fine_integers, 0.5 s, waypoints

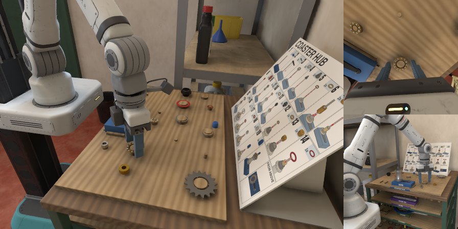R 473 -274 895, 0 0 -100, 61 -79 0, 56. Camera 618 -668 1241, -11 84 -52, 99 16 4
47256,-27427,89504,-29711,-10200,-43,5561

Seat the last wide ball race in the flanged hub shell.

47268,-27421,89552,-29716,-10201,-51,3281
